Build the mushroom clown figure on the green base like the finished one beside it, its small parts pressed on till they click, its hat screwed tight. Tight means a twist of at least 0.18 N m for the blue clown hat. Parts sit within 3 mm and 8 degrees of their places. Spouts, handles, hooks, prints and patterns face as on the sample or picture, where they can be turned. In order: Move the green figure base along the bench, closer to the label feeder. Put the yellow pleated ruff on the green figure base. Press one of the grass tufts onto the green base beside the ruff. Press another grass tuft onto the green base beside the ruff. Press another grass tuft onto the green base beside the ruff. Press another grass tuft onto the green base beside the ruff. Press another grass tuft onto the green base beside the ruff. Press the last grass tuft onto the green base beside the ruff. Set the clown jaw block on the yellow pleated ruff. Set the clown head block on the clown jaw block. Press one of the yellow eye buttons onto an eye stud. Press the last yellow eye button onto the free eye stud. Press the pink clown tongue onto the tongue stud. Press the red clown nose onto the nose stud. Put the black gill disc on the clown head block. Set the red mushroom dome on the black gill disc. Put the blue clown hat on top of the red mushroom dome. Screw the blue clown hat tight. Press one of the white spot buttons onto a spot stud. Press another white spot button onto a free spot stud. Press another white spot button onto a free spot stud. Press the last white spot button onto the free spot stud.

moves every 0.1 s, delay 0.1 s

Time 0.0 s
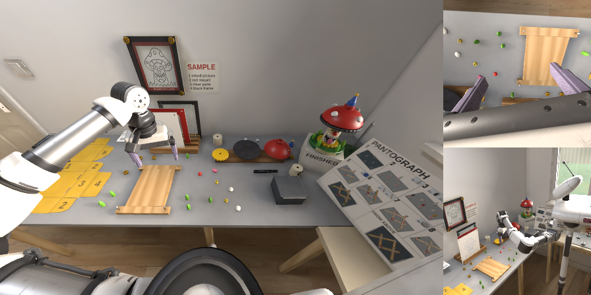C543 R445596337500600500403500474110e407560258 E485543

hold
B500500498
B501499492
B503499484
B505498474
B506497466
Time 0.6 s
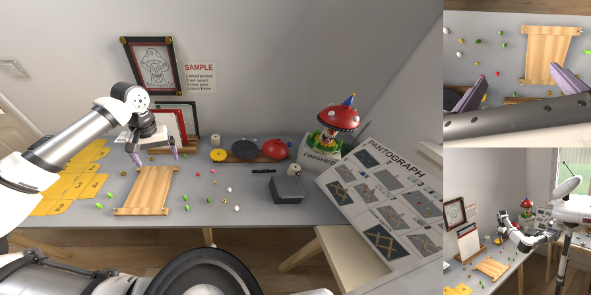C543 R445596337500600501403500474110e407560258 E485543

B507496458
B508496450
B509496443
B510495436
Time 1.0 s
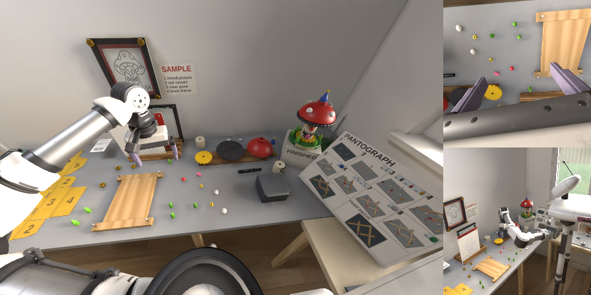C543 R445596337500600500403500474110e407560258 E485543

B511494431
B512493426
B513493422
B514493418
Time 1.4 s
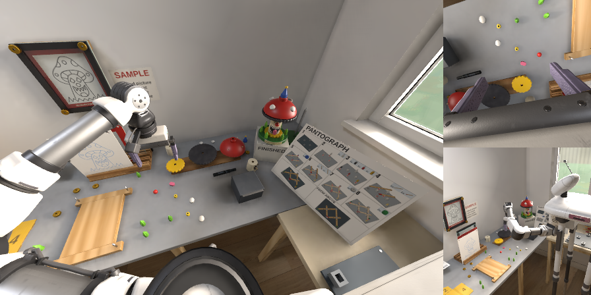C543 R445596337500600500403500474110e407560258 E485543

B514493415
B514492413
B514492412
B514492412
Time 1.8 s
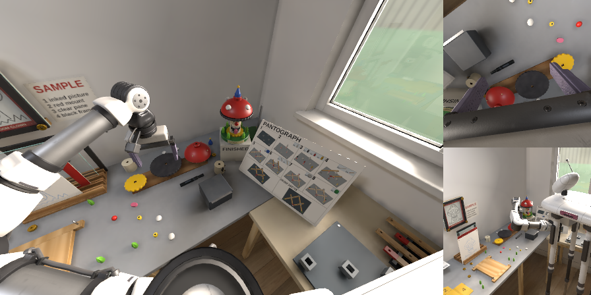C543 R445596337500600500403500474110e407560258 E485543

B514493413
B514493415
B514493418
B513493421
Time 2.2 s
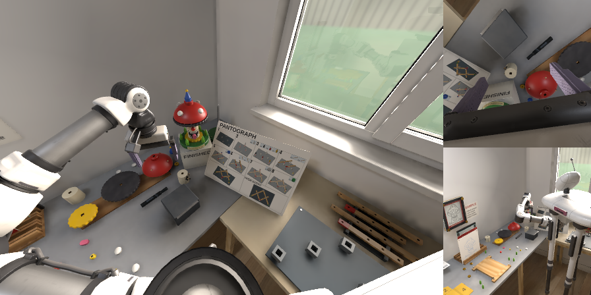C543 R445596337500600500403500474110e409560262 E485543

B512493425
B511494430
B510494437
B509495443
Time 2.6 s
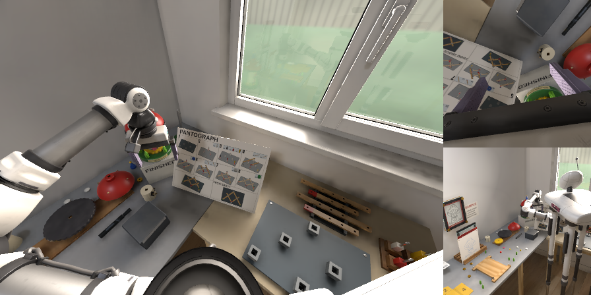C543 R445596337500600500403500474110e407560258 E485543

B508496450
B507497458
B506498466
B505498475
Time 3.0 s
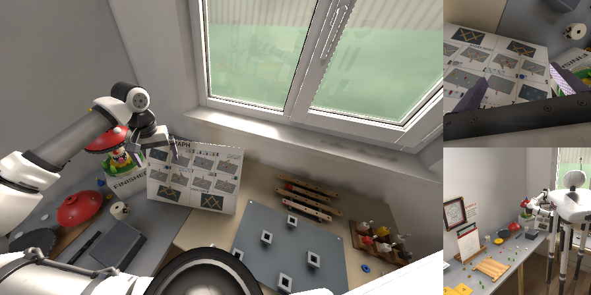C543 R445596337500600500403500474110e407560258 E485543

B503499483
B501499492
hold
hold
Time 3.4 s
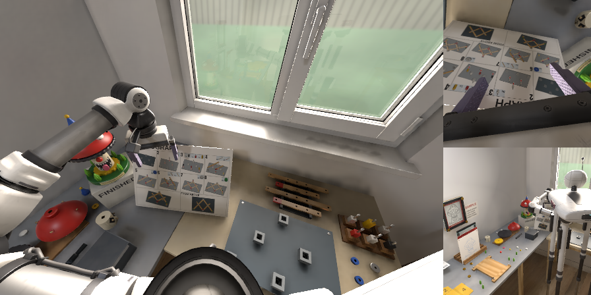C543 R445596337500600500403500474110e407560258 E485543

hold
hold
R499497501502496501500e502488495
R498495502503492502500e504477490
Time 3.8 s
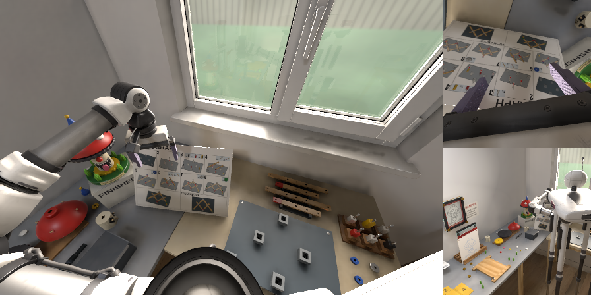C543 R445596337500600500403500474110e407560258 E485543

R497492503505488503500e505476489
R496491505506485504500
R494490507507483504500
R493490509508482503500
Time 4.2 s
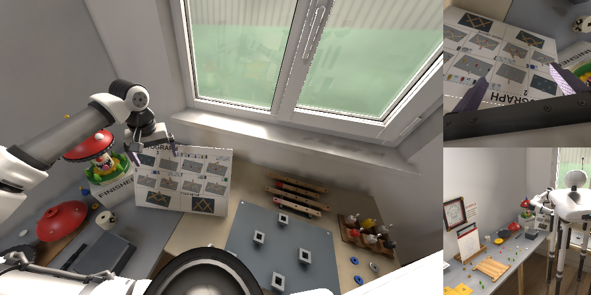C543 R444594338496600506408499460110e408552254 E485543

R492491510508481502500e501497497
R491492511508481502500e500501500
R490493512508481502500
R490493513508481501500
